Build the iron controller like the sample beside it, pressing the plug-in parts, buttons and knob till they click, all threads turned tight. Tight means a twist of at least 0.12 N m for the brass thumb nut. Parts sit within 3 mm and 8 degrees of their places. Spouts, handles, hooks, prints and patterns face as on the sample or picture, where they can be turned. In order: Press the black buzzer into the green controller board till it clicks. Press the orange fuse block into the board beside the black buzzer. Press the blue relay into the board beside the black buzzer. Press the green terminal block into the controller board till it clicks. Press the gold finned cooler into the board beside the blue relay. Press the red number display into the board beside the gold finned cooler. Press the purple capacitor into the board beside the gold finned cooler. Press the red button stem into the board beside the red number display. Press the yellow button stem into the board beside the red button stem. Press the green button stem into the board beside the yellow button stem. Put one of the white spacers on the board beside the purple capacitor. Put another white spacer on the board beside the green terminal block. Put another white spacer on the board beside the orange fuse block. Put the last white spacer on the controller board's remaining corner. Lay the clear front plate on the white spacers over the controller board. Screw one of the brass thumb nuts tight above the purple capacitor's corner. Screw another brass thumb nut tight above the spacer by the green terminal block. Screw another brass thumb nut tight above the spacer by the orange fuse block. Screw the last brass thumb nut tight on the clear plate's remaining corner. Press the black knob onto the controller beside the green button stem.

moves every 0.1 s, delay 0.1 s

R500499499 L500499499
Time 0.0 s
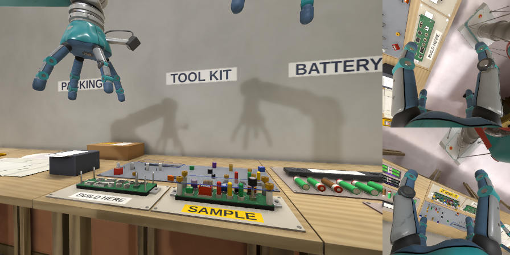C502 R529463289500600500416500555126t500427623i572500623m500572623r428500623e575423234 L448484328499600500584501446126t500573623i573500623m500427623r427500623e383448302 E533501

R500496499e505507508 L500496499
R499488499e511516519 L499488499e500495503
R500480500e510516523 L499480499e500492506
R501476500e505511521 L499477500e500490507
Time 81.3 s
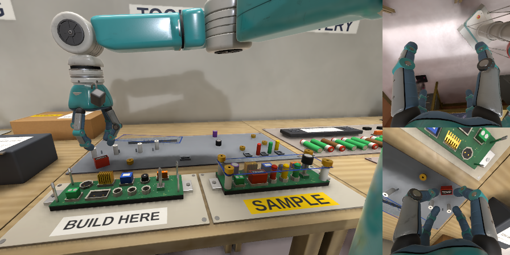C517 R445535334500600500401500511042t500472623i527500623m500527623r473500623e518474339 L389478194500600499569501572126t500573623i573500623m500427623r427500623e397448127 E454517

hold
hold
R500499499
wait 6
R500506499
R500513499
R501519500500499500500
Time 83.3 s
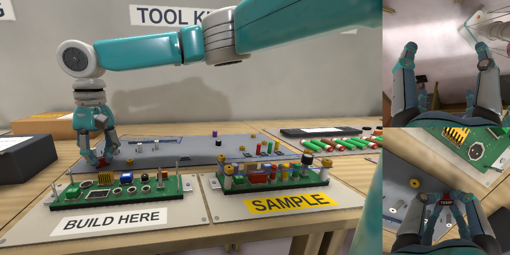C517 R445546334500600500400500510022t500483624i518500624m500518624r482500625e517480339 L389478194500600499569501572126t500573623i573500623m500427623r427500623e397448127 E454517

Ri472500480m500473481r529500480
Rt500517489i472500481r528500481
Rt500517490
hold
hold
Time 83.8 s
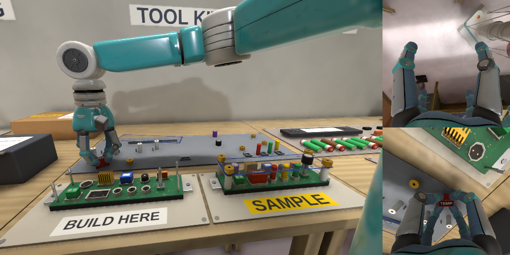C517 R445546334500600500400500510019t500484621i517500622m500517622r483500622e517480339 L389478194500600499569501572126t500573623i573500623m500427623r427500623e397448127 E454517

R501490500
R501482500501497500500e500487501
R501473497501483500500
R503469493500467500500
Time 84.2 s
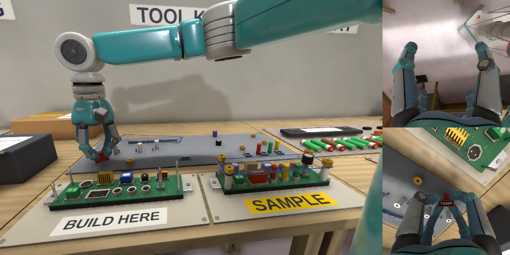C517 R445541334500600501400500505019t500484621i517500622m500517622r483500622e517478339 L389477194500600499569501572126t500573623i573500623m500427623r427500623e397448127 E454517

R507476487500457500500
R510487481500453499500
R511494479500451499500e507496503
R511497479500450500500e505496502 Le500500500
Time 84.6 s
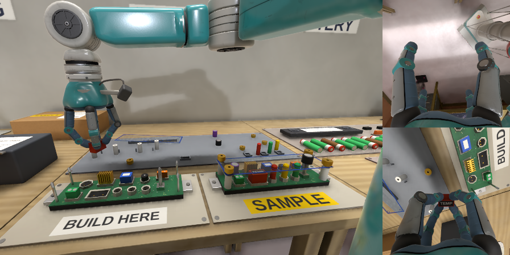C517 R448533328500600500418500443019t500484621i517500622m500517622r483500622e519473340 L389477194500600499569501572126t500573623i573500623m500427623r427500623e397448127 E454517

R510499479500451500500
R510498480500451500500
R510500479500450500500
R510499479501450500500
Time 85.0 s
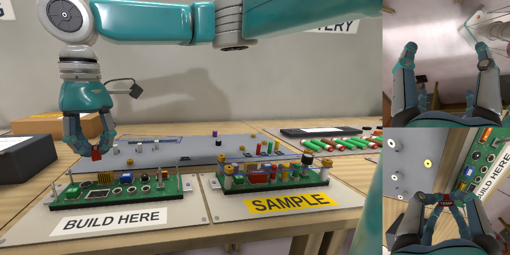C517 R453533319500600500479500402019t500484621i517500622m500517622r483500622e522472341 L389477194500600499569501572126t500573623i573500623m500427623r427500623e397448127 E454517

R511499478501451500500e500498500
R512500478500451500500e500498500
R512507478500452499500e500502500
R510514479500457500500
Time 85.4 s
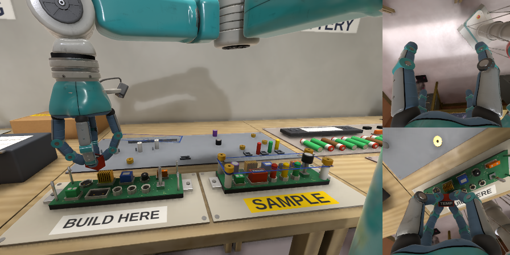C517 R458533309500600500551500414019t500484621i517500622m500517622r483500622e522472341 L389477194500600499569501572126t500573623i573500623m500427623r427500623e397448127 E454517

R506517487500473500500
R503516495
R501508499
R500502500
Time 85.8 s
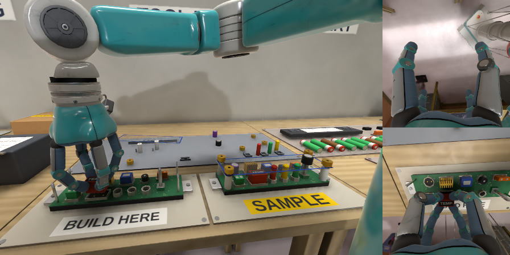C517 R460541305500600500576500435019t500484621i517500622m500517622r483500622e522476341 L389478194500600499569501572126t500573623i573500623m500427623r427500623e397448127 E454517

hold
hold
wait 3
R501499500500497500500t500524483i463500469m500464469r537500468
R501500500500494500500t500526481i461500465m500462465r539500464
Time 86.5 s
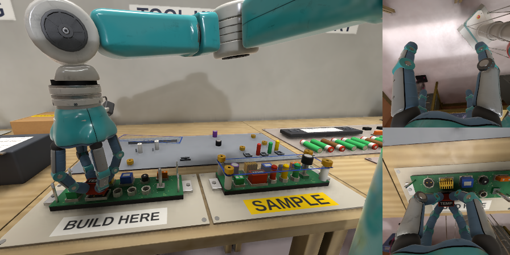C517 R460541305500600500576500435019t500484621i517500622m500517622r484500622e522477341 L389478194500600499569501572126t500573623i573500623m500427623r427500623e397448127 E454517

Ri461500464r539500463
R500500500t500526481m500461464
R500500500
R501501499
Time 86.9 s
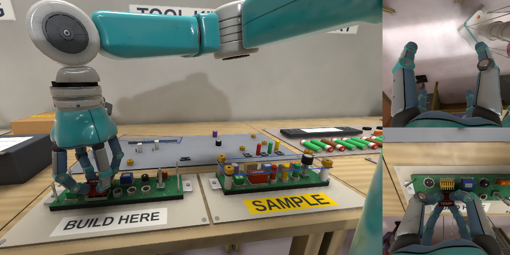C517 R460542305500600500579500439019t500484621i517500622m500516622r484500622e522477341 L389478194500600499569501572126t500573623i573500623m500427623r427500623e397448127 E454517

R501502499
R500502499
R500502500
R500502500
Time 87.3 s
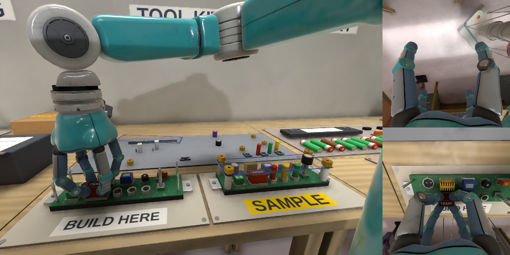C517 R460543305500600500579500439019t500484621i517500622m500516622r484500622e522478341 L389478194500600499569501572126t500573623i573500623m500427623r427500623e397448127 E454517

R500504500
R500505500
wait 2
R501507500
R501510500
R502512500t500527480m500462465r539500464
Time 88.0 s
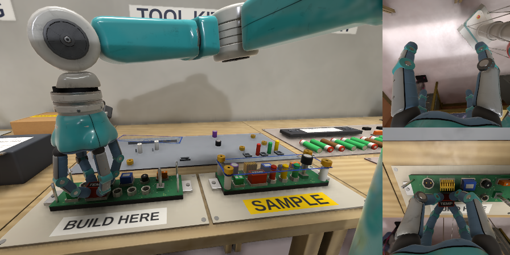C517 R460543305500600500579500439019t500484621i517500622m500517622r484500622e521478341 L389478194500600499569501572126t500573623i573500623m500427623r427500623e397448127 E454517

R502513501
R502515501
R503517501
hold
R503517501500500500500
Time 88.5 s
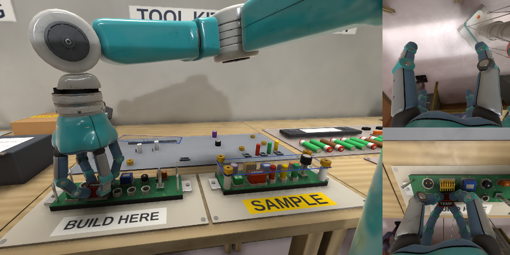C517 R459544305500600500579500439019t500484621i517500622m500517621r484500622e521478342 L389478194500600499569501572126t500573623i573500623m500427623r427500623e396449127 E454517

hold
hold
R502508500
R501501499500500500500i461500466m500462467r539500465
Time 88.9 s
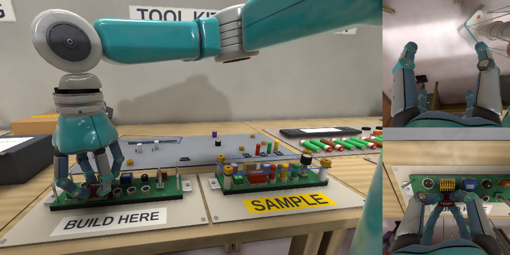C517 R459544305500600500579500439019t500484621i517500622m500517621r484500622e522478342 L389478194500600499569501572126t500573623i573500623m500427623r427500623e397449127 E454517

R501499499t500519487i469500477m500470478r531500477
Rt500503498i490500494m500490495r510500494
Rt500491502i508500501m500508501r492500501
Rt500489502i511500501m500511501r489500501
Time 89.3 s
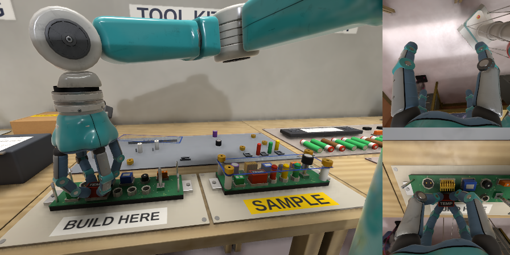C517 R460543305500600500579500439021t500483621i517500622m500517622r483500622e522478341 L389478194500600499569501572126t500573623i573500623m500427623r427500623e397448127 E454517

Rt500489502i512500502m500512502r488500501
hold
Rt500498501i503500501m500503501r497500501
R500497500t500501500i499500500
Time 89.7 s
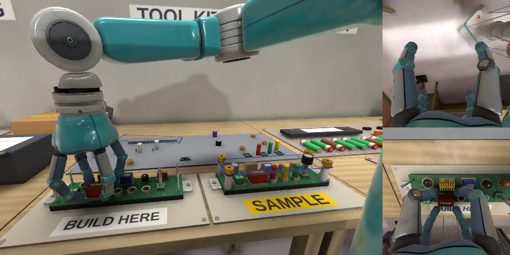C517 R460543305500600500579500439043t500472623i528500623m500528623r472500623e522478341 L389478194500600499570501572126t500573623i573500623m500427623r427500623e397448127 E454517

R500491501m500499500r502500500
R502484504
R511481513500502500500m500499500
R520482524500505500500
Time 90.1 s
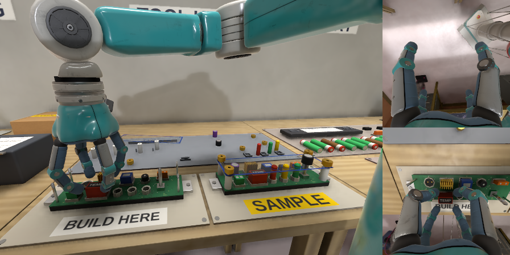C517 R461539306500600500579500439041t500473623i527500623m500527623r473500623e523476342 L389478194500600499569501572126t500573623i573500623m500427623r427500623e397448127 E454517

R526487533500507500500
R530493538500509500500t500504500i496500500m500496500r504500500
R532497540500511500500t500505500i495500500m500495500r505500500e542491508
R533499541500513500500t500505500i495500500m500495500r505500500
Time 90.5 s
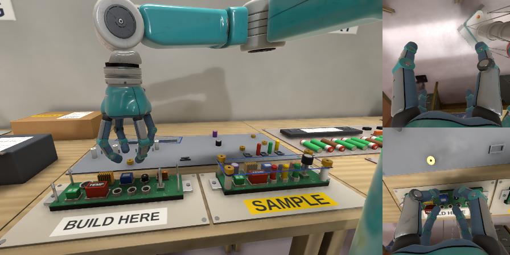C517 R472535321499600500571500430038t500475623i526500623m500526623r475500623e538472346 L389478194500600499569501572126t500573623i573500623m500427623r427500623e397448127 E454517

R532498541500514500500t500504499i495500498m500494498r505500498
R532498541500514500500t500512495i482500492m500482492r517500492
R532499541500515499500t500504499i494500498m500494498r506500498
R532499541500515499500t500509496i488500495m500488495r512500495
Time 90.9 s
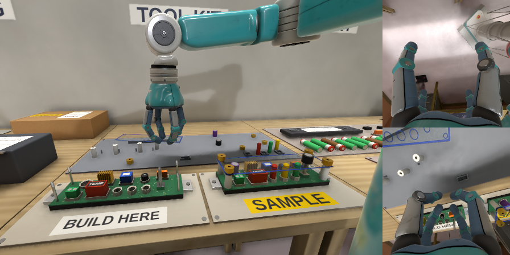C517 R486534340499600500555500416018t500483621i515500620m500515620r485500620e556469347 L389477194500600499569501572126t500573623i573500623m500427623r427500623e397448127 E454517

R532499541501514500500t500495503i508500504m500508504r492500504
R532499541501514500500
R532499540500514500500e524492494
R532499540500514500500t500497501
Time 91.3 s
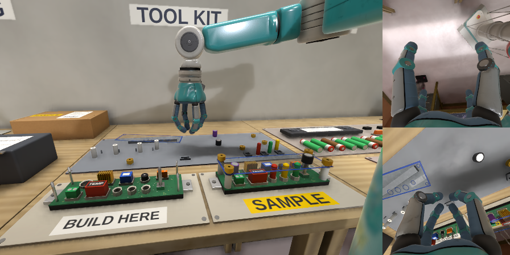C517 R500534358500600500535500406023t500481623i518500622m500517622r482500622e569468346 L389477194500600499569501572126t500573623i573500623m500427623r427500623e397448127 E454517

R532498541500512500500
R531499540500510500500
R529499537500509500500
R526498533500507500500
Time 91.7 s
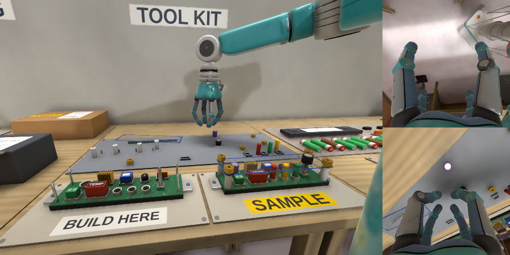C517 R514535376500600500518500402027t500480623i520500623m500520623r480500623e577466343 L389477194500600499569501572126t500573623i573500623m500427623r427500623e397448127 E454517

R520498525
R512499515
R505499507
hold
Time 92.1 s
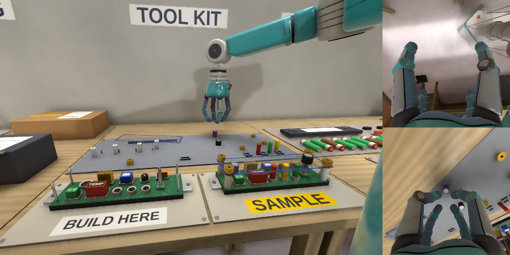C517 R521535386500600500513500401027t500480623i520500623m500520623r480500623e579467343 L389477194500600499569501572126t500573623i573500623m500427623r427500623e397448127 E454517

hold
R501499499
hold
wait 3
R500505500
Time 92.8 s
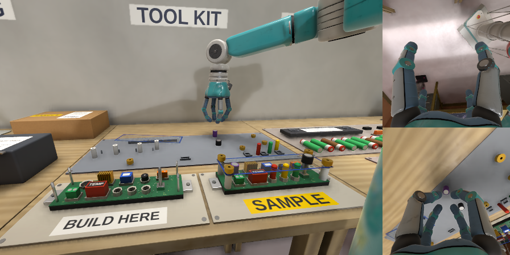C517 R521535386500600500513500401027t500480623i520500623m500520623r480500623e579467343 L389477194500600499569501572126t500573623i573500623m500427623r427500623e397448127 E454517

R500513500
R501519500
R501520500t500504500i496500500m500496500r503500500
R500516500t500511500i489500500m500490500r511500500
